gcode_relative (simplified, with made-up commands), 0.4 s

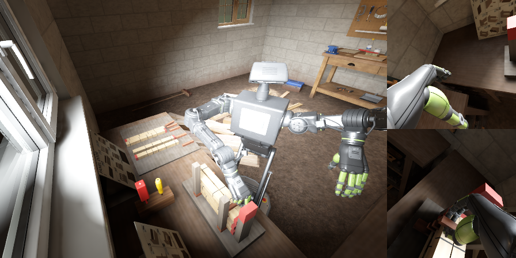R 534 104 188, 0 0 -100, 41 91 0, 17, tips 14 30 124, 24 63 125, 6 63 126, -10 43 56, -22 42 51. L 386 383 360, -1 0 -100, -97 -26 0, 96, tips 15 12 123, 21 -106 124, 4 -106 125, -13 -107 122, -28 -104 102. Base. Camera 996 199 896, -66 -46 -59, -55 83 -3

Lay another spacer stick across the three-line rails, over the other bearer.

T1 G91 G1 X-0.9 Y0.5 Z18.1 A0.0 B0.0 C0.0 S21.9
T1 M100 (index) -0.1 1.1 0.0
T1 M100 (middle) 0.0 1.1 0.0
T1 M100 (ring) 0.1 -1.7 5.7
T1 M100 (little) 0.5 -2.8 4.8
